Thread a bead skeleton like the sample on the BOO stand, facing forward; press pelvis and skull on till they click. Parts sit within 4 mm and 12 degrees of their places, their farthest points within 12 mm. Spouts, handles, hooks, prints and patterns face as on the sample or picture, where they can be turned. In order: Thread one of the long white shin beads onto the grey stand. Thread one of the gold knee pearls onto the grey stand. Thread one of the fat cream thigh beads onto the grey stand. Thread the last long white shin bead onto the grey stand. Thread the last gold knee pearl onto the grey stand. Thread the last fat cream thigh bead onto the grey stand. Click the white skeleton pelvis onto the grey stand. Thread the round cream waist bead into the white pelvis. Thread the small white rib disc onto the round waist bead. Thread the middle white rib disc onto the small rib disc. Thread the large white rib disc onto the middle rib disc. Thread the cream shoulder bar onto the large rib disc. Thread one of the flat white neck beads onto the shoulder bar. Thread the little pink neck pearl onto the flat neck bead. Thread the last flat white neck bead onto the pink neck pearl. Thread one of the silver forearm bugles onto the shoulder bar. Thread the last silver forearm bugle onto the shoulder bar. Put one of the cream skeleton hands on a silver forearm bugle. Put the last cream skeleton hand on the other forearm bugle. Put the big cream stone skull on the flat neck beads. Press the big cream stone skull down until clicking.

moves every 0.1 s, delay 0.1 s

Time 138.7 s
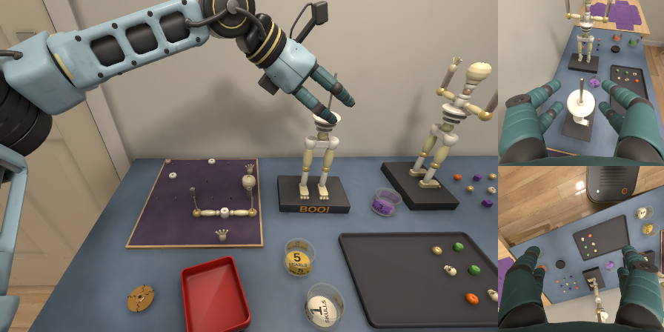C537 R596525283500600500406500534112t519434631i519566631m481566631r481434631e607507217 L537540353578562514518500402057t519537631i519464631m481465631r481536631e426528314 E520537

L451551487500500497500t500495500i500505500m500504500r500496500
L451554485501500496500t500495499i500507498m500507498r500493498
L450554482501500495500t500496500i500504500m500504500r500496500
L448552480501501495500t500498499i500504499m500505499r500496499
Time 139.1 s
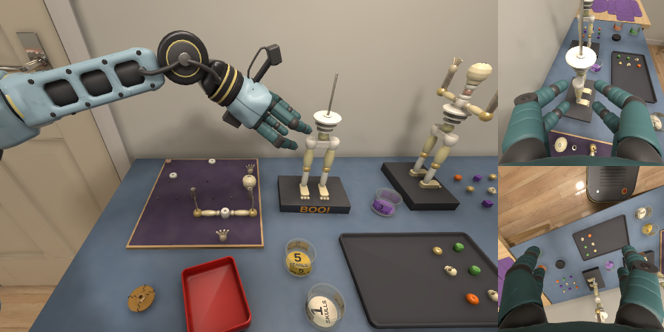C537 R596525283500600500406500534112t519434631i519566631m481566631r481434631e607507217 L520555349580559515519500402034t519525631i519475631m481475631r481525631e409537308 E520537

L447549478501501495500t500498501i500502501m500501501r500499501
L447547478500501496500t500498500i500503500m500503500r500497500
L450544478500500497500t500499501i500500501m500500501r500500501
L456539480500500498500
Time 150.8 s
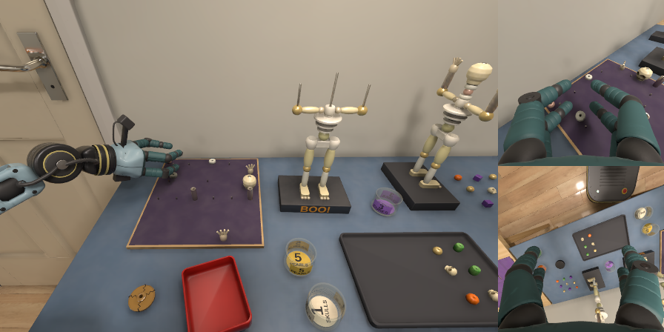C537 R596525283500600500406500534112t519434631i519566631m481566631r481434631e607507217 L455583370564540565571500430026t519521631i519479631m481479631r481521631e381564268 E520537

hold
hold
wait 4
L502499499
hold
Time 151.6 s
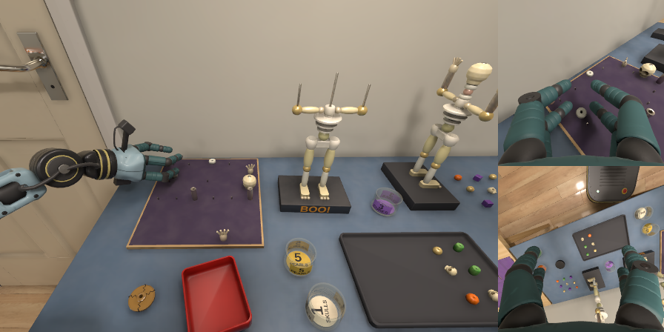C537 R596525283500600500406500534112t519434631i519566631m481566631r481434631e607507217 L454585370564541565571500430026t519521631i519479631m481479631r481521631e381564268 E520537

hold
hold
hold
L500507499
L499514499
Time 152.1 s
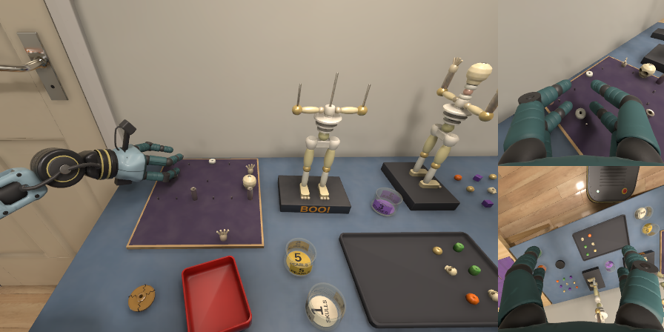C537 R596525283500600500406500534112t519434631i519566631m481566631r481434631e607507217 L455585370564541565571500430026t519521631i519479631m481479631r481521631e381564268 E520537

L499517499
L500515499
L500510499
hold
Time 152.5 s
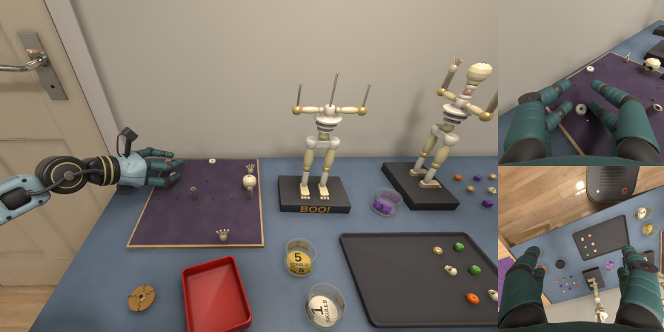C537 R596525283500600500406500534112t519434631i519566631m481566631r481434631e607507217 L455589370564541565571500430026t519521631i519479631m481479631r481521631e381564268 E520537

hold
hold
Lt500495500i500505500m500505500r500495500
L500501500
Lt500495500i500505500m500506500r500494500
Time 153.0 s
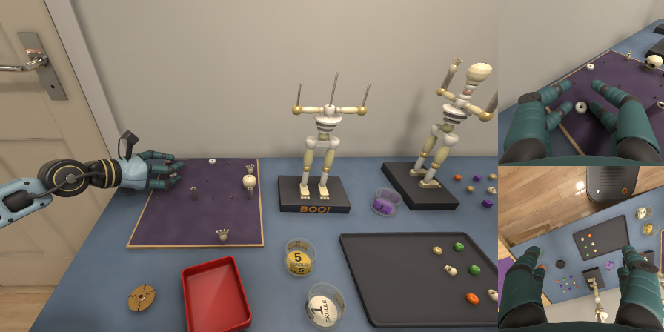C537 R596525283500600500406500534112t519434631i519566631m481566631r481434631e607507217 L455590371564541565571500430025t519520631i519479631m481479631r481521631e381564268 E520537

L500501500t500497499i500505498m500506498r500493498
Lt500495498i500507497m500508497r500490497
L500501500500500500500t500499500i500501500m500501500r500496499
Lt500501501m500499501r500496499
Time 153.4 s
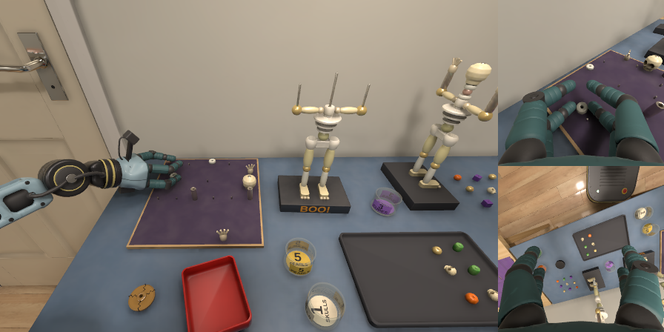C537 R596525283500600500406500534112t519434631i519566631m481566631r481434631e607507218 L455590371564541565571500430012t519514630i519486630m481486630r481518631e381564269 E520537

L499500500r500495499
L499494500500500500500
L501487499r500494499
L507475494
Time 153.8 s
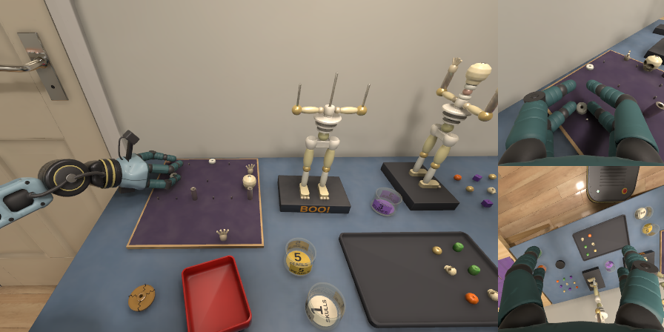C537 R596525283500600500406500534112t519434631i519566631m481566631r481434631e607507217 L455590371565541565571499430014t519515631i519485631m481485631r481517631e381564269 E520537

L516466487e500500499
L527460479500498500500e500500500
L536457474500497500500
L542455472500496500500m500502499
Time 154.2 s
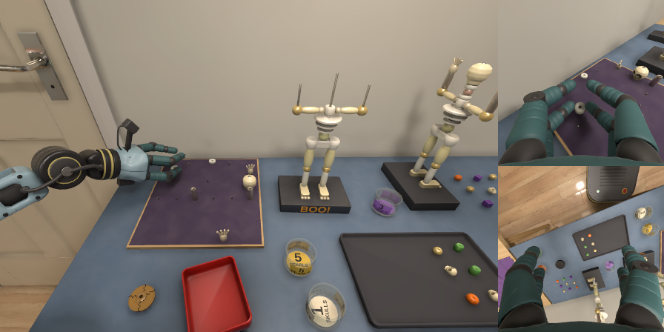C537 R596525283500600500406500534112t519434631i519566631m481566631r481434631e607507217 L459582368564541565571499430014t519515631i519485631m481483632r481515631e381564268 E520537

L545454472500495500500m500503499
L547453474501494500500
L548453476501493499500
L548453478501493499500m500504499
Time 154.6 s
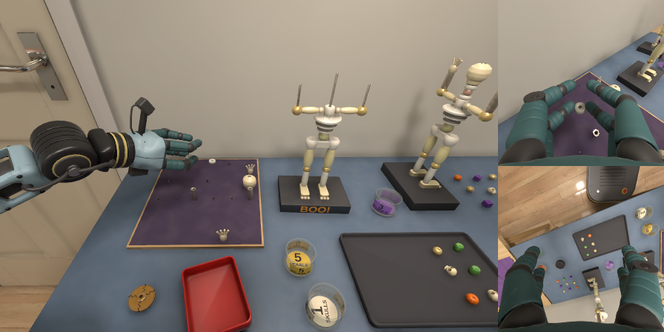C537 R596525283500600500406500534112t519434631i519566631m481566631r481434631e607507217 L472567359561542568575500433014t519515631i519485631m481483632r481514631e382560273 E520537

L549453480500493499500
L550453483500493499500r500498500
L551453485500492499500m500504499e535449548
L551453488500492499500
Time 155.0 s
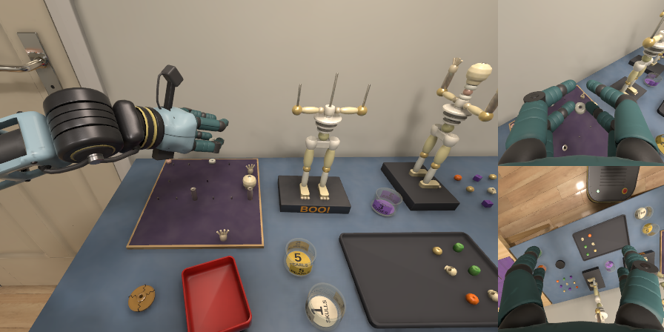C537 R596525283500600500406500534112t519434631i519566631m481566631r481434631e607507217 L485555354556541572579500439014t519515631i519485631m481484632r481515631e388550288 E520537

L551453490501492500500m500504498
L551453492501492500500m500504498
L552453494501493500500m500504498r500497499
L553454497501493499500m500504499e561451518
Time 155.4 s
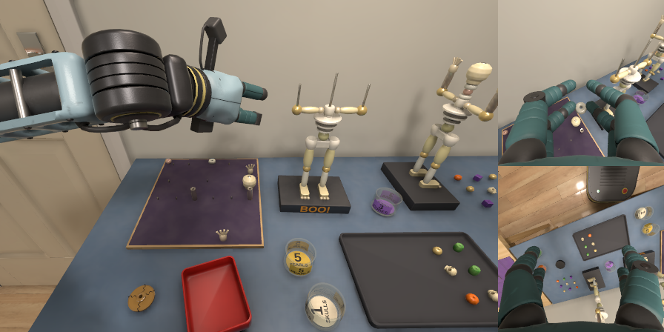C537 R596525283500600500406500534112t519434631i519566631m481566631r481434631e607507217 L503538350548541577585500447014t519515631i519485631m481485631r481516632e403532301 E520537

L553454500501493499500r500497498
L554456503501494499500
L554459505500495500500
L553469507500496500500
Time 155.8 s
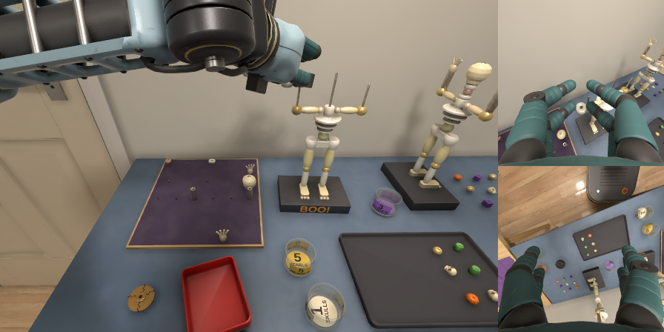C537 R596525283500600500406500534112t519434631i519566631m481566631r481434631e607507217 L518525350543541580588500453014t519515631i519485631m481485631r481516631e422517306 E520537

L548482508501497500500
L535499507r500496499
L520510505
L508512503501500499500
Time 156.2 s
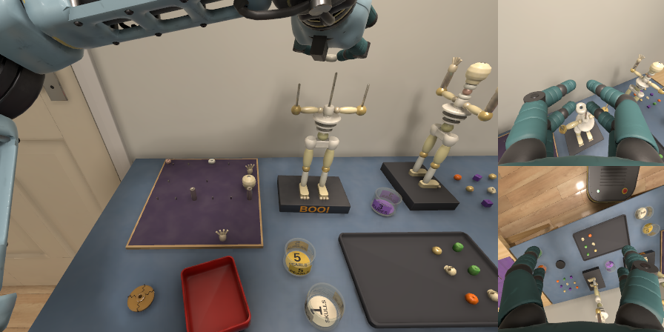C537 R596525283500600500406500534112t519434631i519566631m481566631r481434631e607507217 L536516353538542582591500458014t519515631i519485631m481485631r481516631e440511307 E520537

hold
hold
hold
Lr500495499
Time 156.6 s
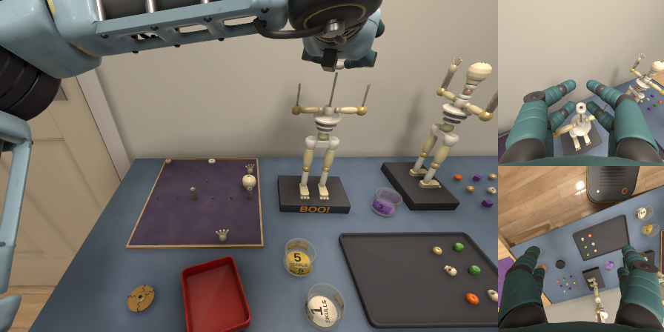C537 R596525283500600500406500534112t519434631i519566631m481566631r481434631e607507217 L538519353539541583591500458014t519515631i519485631m481485631r481516631e442512307 E520537

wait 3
L498500499
L497500499
hold
hold
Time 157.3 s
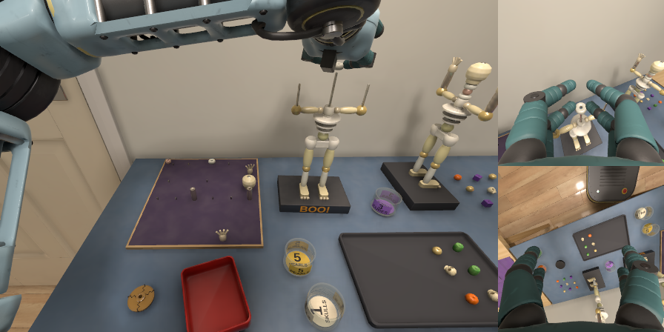C537 R596525283500600500406500534112t519434631i519566631m481566631r481434631e607507217 L538519354539541583591500458014t519515631i519485631m481485631r481515631e441512308 E520537

hold
Lr500496498
hold
L500500500
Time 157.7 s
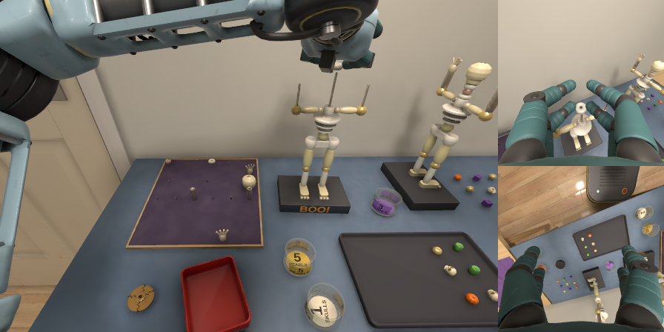C537 R596525283500600500406500534112t519434631i519566631m481566631r481434631e607507217 L538519354539541583591500458014t519515631i519485631m481485631r481515631e441512308 E520537

hold
L501500500
L501501500
L501502500r500495499
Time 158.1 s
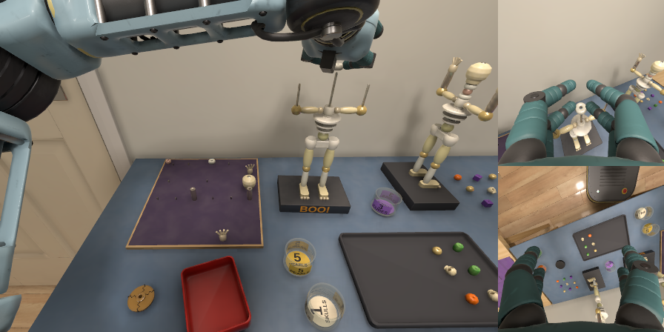C537 R596525283500600500406500534112t519434631i519566631m481566631r481434631e607507217 L538520354539541583591500458014t519515631i519485631m481485631r481515631e442512308 E520537

L500504500
L499506500m500504499
L499507499
L499510499
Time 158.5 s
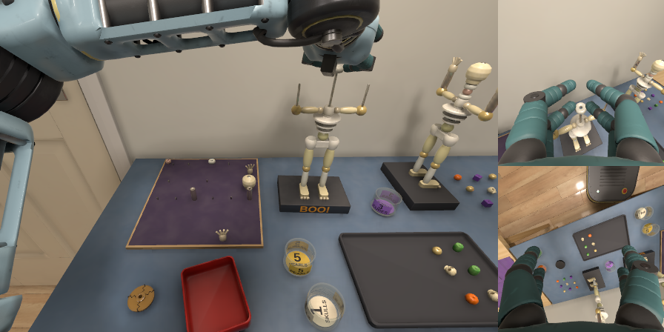C537 R596525283500600500406500534112t519434631i519566631m481566631r481434631e607507217 L539521354539541583591500458014t519515631i519485631m481485631r481515631e442512308 E520537

L499515499
L499521500e498504503
L499528500e498505504
L499529499r500496499
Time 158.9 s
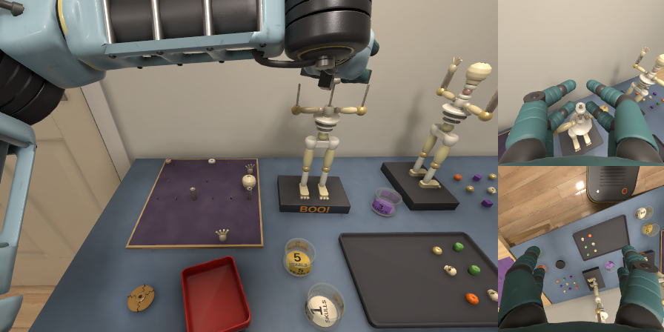C537 R596525283500600500406500534112t519434631i519566631m481566631r481434631e607507217 L539526354539541583591500458014t519515631i519485631m481484631r481515631e441513309 E520537

L499525499
L499518499
hold
Lr500496498
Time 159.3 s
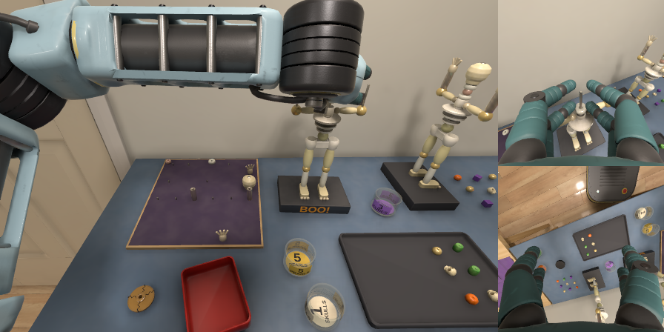C537 R596525283500600500406500534112t519434631i519566631m481566631r481434631e607507217 L539534354539541583591500458014t519515631i519485631m481485631r481515631e441515310 E520537

hold
hold
hold
Lm500505498
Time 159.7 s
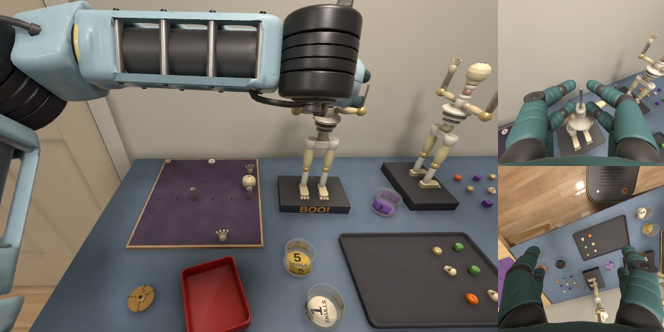C537 R596525283500600500406500534112t519434631i519566631m481566631r481434631e607507217 L539535354539541583591500458014t519515631i519485631m481485631r481515631e441516310 E520537

Lt500506500i500494500m500498499r500503499
Lm500497499r500504499
Lm500496499r500505499
L499499499m500496500r500504500
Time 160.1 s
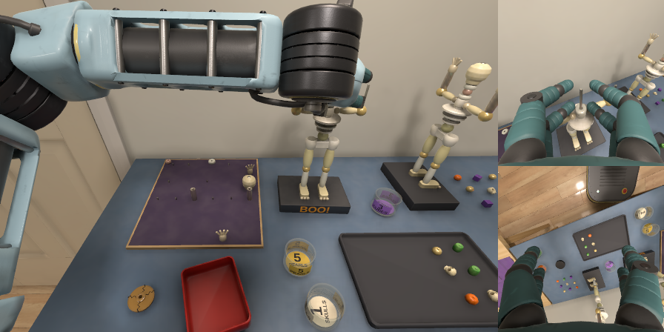C537 R596525283500600500406500534112t519434631i519566631m481566631r481434631e607507217 L539535354539541583591500458023t519520631i519481631m481483630r481518630e441516310 E520537

L498496496r500503501
L495492491m500498501
L490490481t500498499i500502499m500501500r500500501
L483492468500498500500t500495499i500507499m500506499r500495499
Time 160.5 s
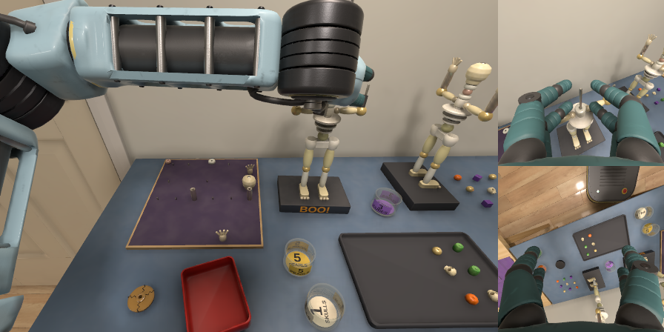C537 R596525283500600500406500534112t519434631i519566631m481566631r481434631e607507217 L538533352539541583591500458026t519521631i519479631m481480631r481521631e440515310 E520537

L477495464500494500500t500499500i500501500m500501500r500499500
L473498470500487500500t500496499i500505499m500506499r500494499
L470500483500481501500t500501501i500498501m500498501r500500501
L467500496500477501500r500501501
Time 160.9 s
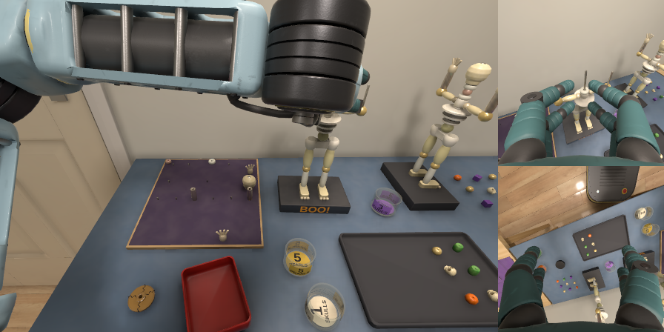C537 R596525283500600500406500534112t519434631i519566631m481566631r481434631e607507217 L531532343533540585593499465018t519517630i519484630m481484630r481517630e437513308 E520537

L463501504500474501500i500497501e506490492
L459501510500474500500t500501500e503492493
L455501515500473500500
L451501520500473500500
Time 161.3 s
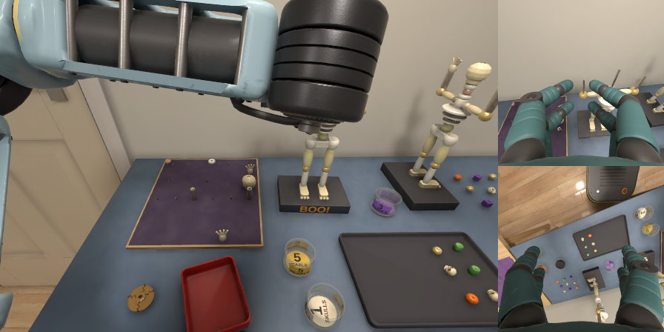C537 R596525283500600500406500534112t519434631i519566631m481566631r481434631e607507217 L519532344509541591600500490022t519519631i519481631m481481631r481519631e438509305 E520537

L447503524500473500500e491498496
L443506528500474500500e486497493
L440509530500475500500e483500495
L438512532500477500500e480506499
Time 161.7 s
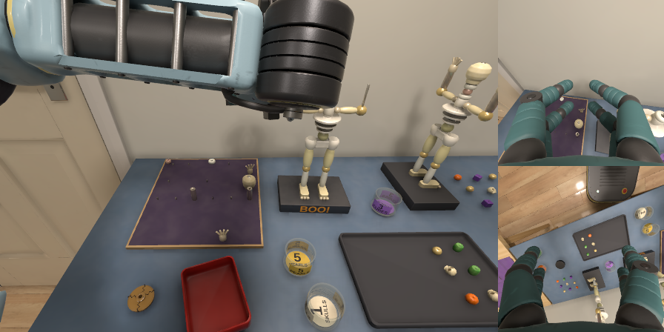C537 R596525283500600500406500534112t519434631i519566631m481566631r481434631e607507217 L502533352484541590598500518022t519519631i519481631m481481631r481519631e436509304 E520537

L438515533500479500500e478511503
L438519534500481501500e476515504
L439523535500483501500e475517505
L440527534500485500500
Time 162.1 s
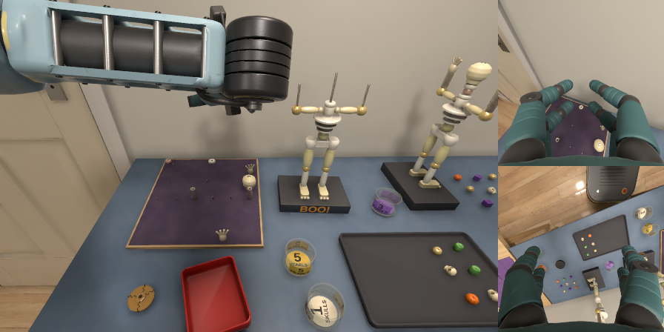C537 R596525283500600500406500534112t519434631i519566631m481566631r481434631e607507217 L485537362466541585593500537022t519519631i519481631m481481631r481519631e428511304 E520537

L442531534500487500500
L445536533500489500500
L448541531500490500500
L451547529500492500500
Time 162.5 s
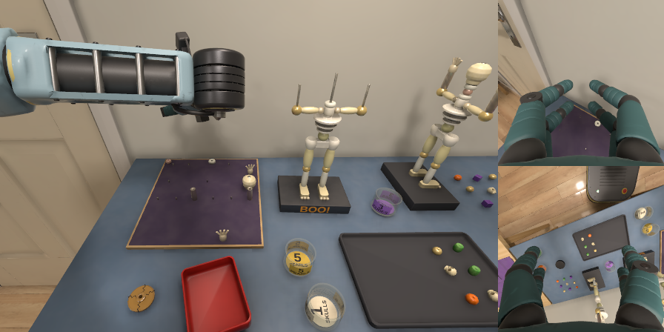C537 R596525283500600500406500534112t519434631i519566631m481566631r481434631e607507217 L465548374453541578586500552022t519519631i519481631m481481631r481519631e420518305 E520537

L456553526500494500500
L462559522
L470561518
L478560512500499501500e493529509
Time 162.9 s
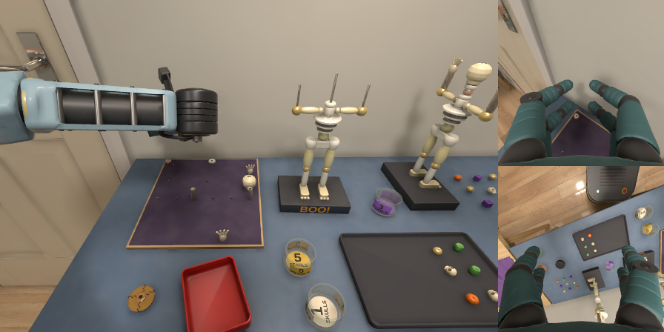C537 R596525283500600500406500534112t519434631i519566631m481566631r481434631e607507217 L453562381448541575582500557022t519519631i519481631m481481631r481519631e414526307 E520537

L486554507
L492544503
L496530501
L498517500e499511503
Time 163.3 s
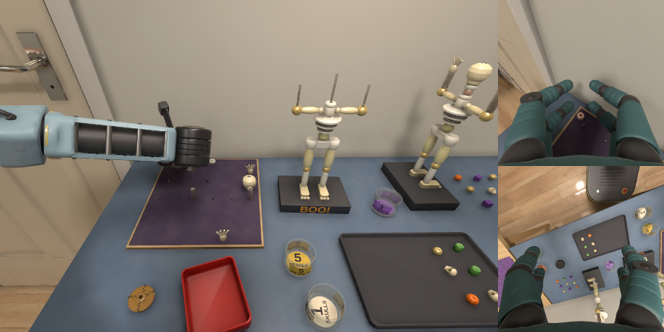C537 R596525283500600500406500534112t519434631i519566631m481566631r481434631e607507217 L447582385447541574581501558022t519519631i519481631m481481631r481519631e412534309 E520537

hold
hold
L500500499
hold
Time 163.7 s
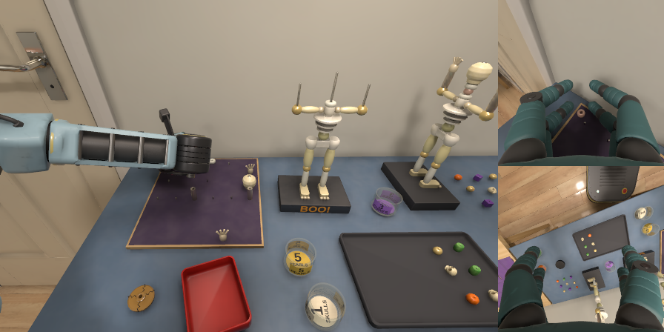C537 R596524283500600500406500534112t519434631i519566631m481566631r481434631e607507217 L447585385447541574582501558022t519519631i519481631m481481631r481519631e412537310 E520537

hold
hold
L500499499
L501499499
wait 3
L500507499
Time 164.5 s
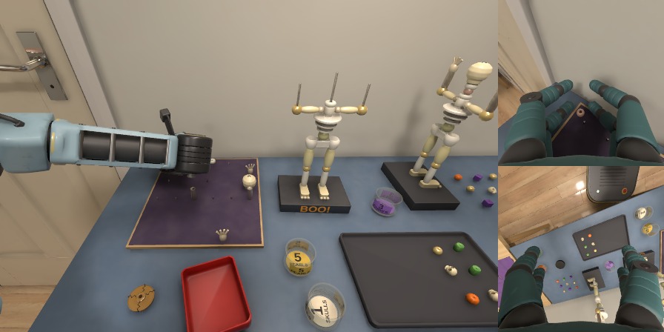C537 R596524283500600500406500534112t519434631i519566631m481566631r481434631e607507217 L447584385447541574582501558022t519519631i519481631m481481631r481519631e412537310 E520537

L500514499501500499500
L500518499
L500516499
L500510499
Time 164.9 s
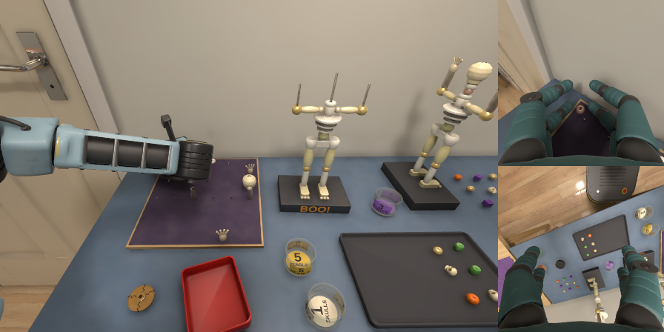C537 R596524283500600500406500534112t519434631i519566631m481566631r481434631e607507217 L447588385447541574581500558022t519519631i519481631m481481631r481519631e413538311 E520537

hold
hold
hold
Lt500495500i500505500m500505500r500495500
L499500500499501501500
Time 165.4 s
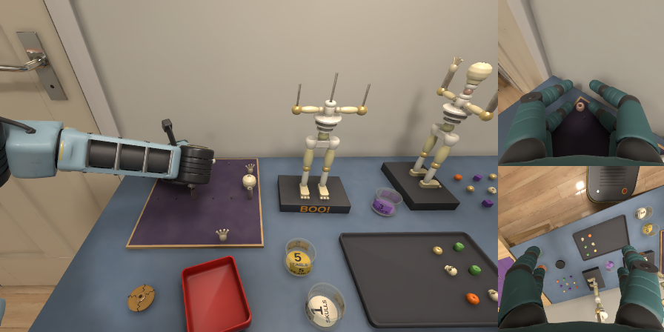C537 R596524283500600500406500534112t519434631i519566631m481566631r481434631e607507217 L447590385447541575582499558022t519519631i519481631m481481631r481519631e413539312 E520537

Lt500495500i500505500m500505500r500494500
Lt500497499i500505499m500505499r500493498
Lt500495499i500507498m500507498r500490497
Lt500499500i500501500m500501500r500496499
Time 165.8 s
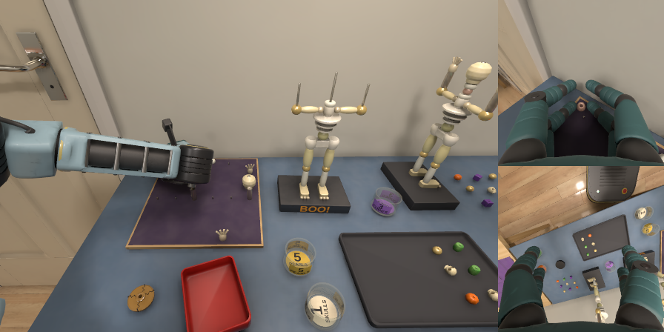C537 R596525283500600500406500534112t519434631i519566631m481566631r481434631e607507217 L447590385448541575582500557011t519514631i519486631m481486631r481517632e413539312 E520537

Li500499501
L499499499t500502501m500499501r500497500
L499494499m500499500r500496499
L501487498i500499500
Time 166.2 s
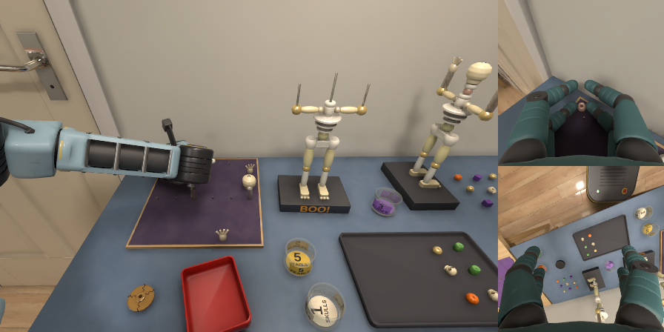C537 R596524283500600500406500534112t519434631i519566631m481566631r481434631e607507217 L447590385448541575582500557009t519513631i519488631m481487631r481516632e413539311 E520537

L509475496r500496499
L518466493500501500500
L530458489500504500500
L539455485500507500500m500502499e515479501
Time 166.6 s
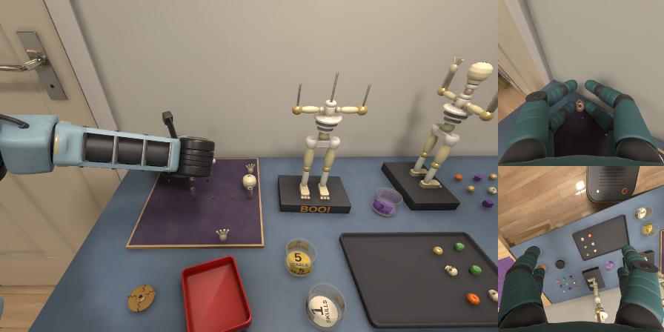C537 R596524283500600500406500534112t519434631i519566631m481566631r481434631e607506217 L449586385448541575582500557010t519513631i519487631m481485632r481513631e413537311 E520537

L545453483500510500500m500503499e515477500
L548453482500512500500e516476499
L548453482500513500500m500503499r500499499
L548454481500514500500m500504499
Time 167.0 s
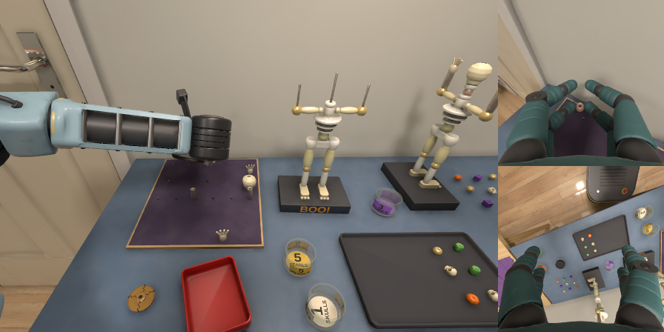C537 R596525283500600500406500534112t519434631i519566631m481566631r481434631e607507217 L461572381454541579586500551010t519513631i519487631m481485631r481512631e417530311 E520537

L547454482501515500500
L547454482501516500500m500504499
L547454482500517500500
L547453482500518499500r500498500
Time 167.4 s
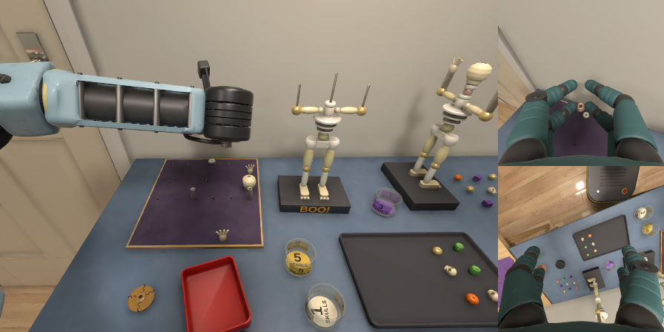C537 R596525283500600500406500534112t519434631i519566631m481566631r481434631e607507217 L476557375466541585593500537010t519513631i519487631m481486631r481513631e422524310 E520537

L547453482500518499500
L547453482500518499500e515480492
L547454482500518500500m500503499
L548454482501518500500
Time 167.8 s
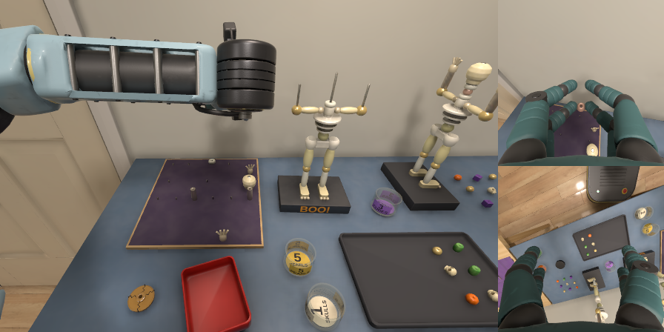C537 R596525283500600500406500534112t519434631i519566631m481566631r481434631e607507217 L494541369485541590599500516010t519513631i519487631m481487631r481514631e426518308 E520537

L548454481501518500500
L548454481501517500500r500497499
L548455481500516500500
L550457481500516499500
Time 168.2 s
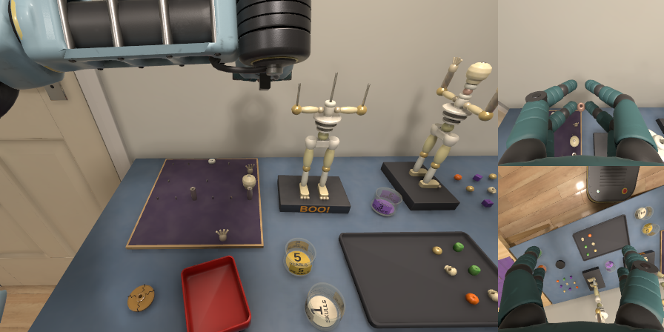C537 R596525283500600500406500534112t519434631i519566631m481566631r481434631e607507217 L508528364500541591600500499010t519513631i519487631m481487631r481514632e433512306 E520537

L552462480500515499500
L554469480501514499500
L549487481501511500500
L542505484501508500500r500497498e527497498
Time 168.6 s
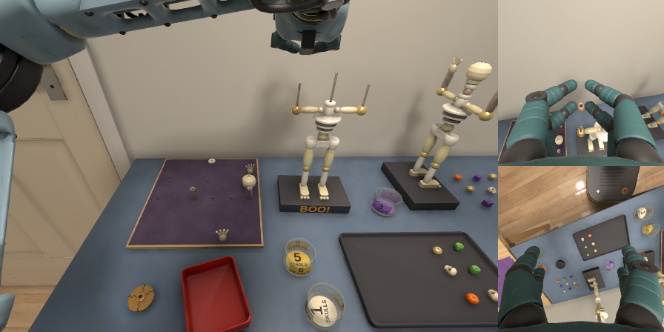C537 R596525283500600500406500534112t519434631i519566631m481566631r481434631e607507217 L524515358515542590599500483010t519513631i519487631m481487631r481514631e443508304 E520537

L527519489
L514522494
L505517497r500497499
hold
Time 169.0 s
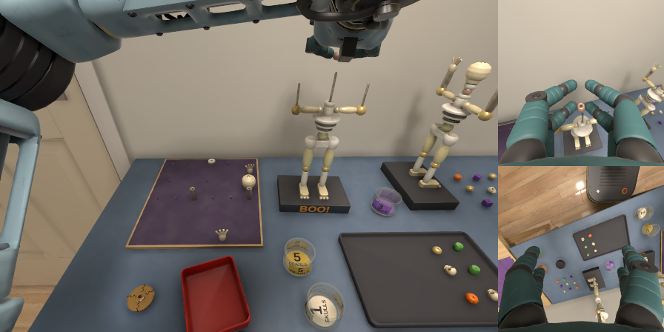C537 R596525283500600500406500534112t519434631i519566631m481566631r481434631e607507217 L537516354523541588597501475010t519513631i519487631m481487631r481514631e449507304 E520537

hold
hold
Lm500504499r500496499
hold
Lr500496500
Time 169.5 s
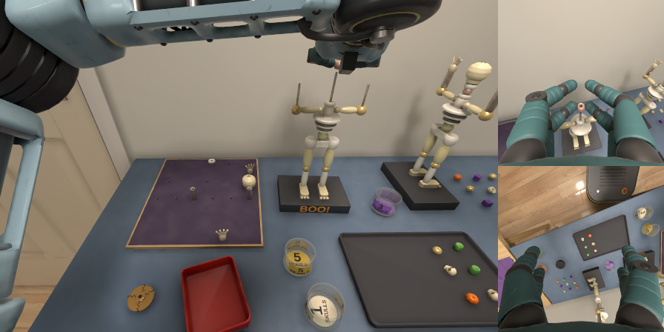C537 R596525283500600500406500534112t519434631i519566631m481566631r481434631e607507217 L538519353523541588597500474010t519513631i519487631m481487631r481514631e450508304 E520537

hold
L497500500
hold
hold
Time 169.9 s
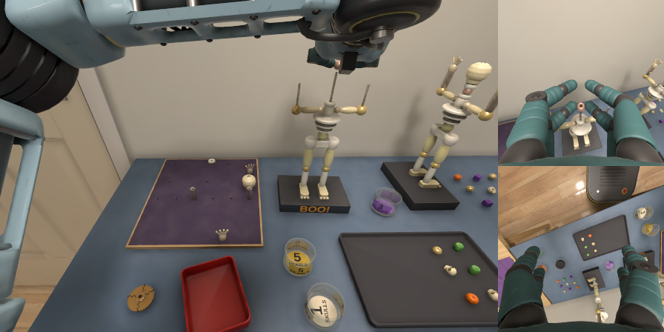C537 R596525283500600500406500534112t519434631i519566631m481566631r481434631e607507217 L538520353523541588597500474010t519513631i519487631m481487631r481513632e450508304 E520537

Lr500496498
L499499499
hold
hold
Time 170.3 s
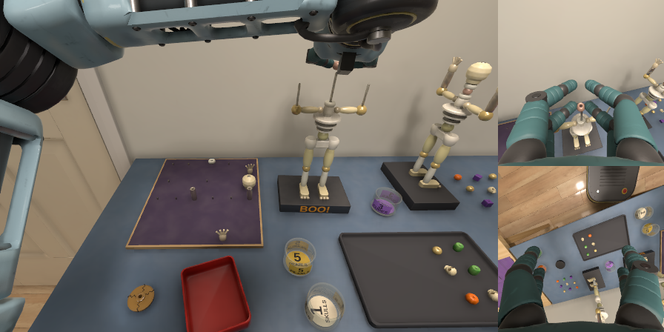C537 R596525283500600500406500534112t519434631i519566631m481566631r481434631e607507217 L538520353523541588597500474010t519513631i519487631m481487631r481513631e449508305 E520537

hold
L499500500
L500501500
L500503500
L500505499r500497499
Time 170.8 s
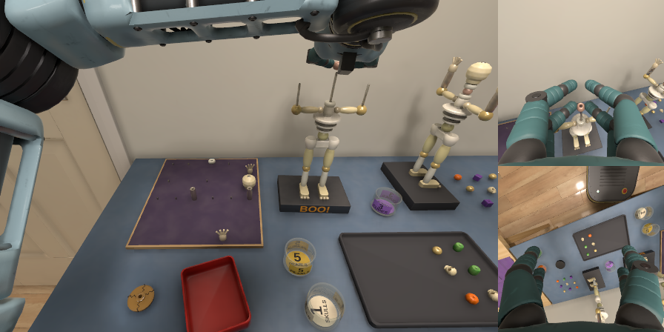C537 R596525283500600500406500534112t519434631i519566631m481566631r481434631e607507217 L538520354523541588597500474010t519513631i519487631m481487631r481513631e449508305 E520537

L499506499
L499508499
L499511500m500504498
L499516500
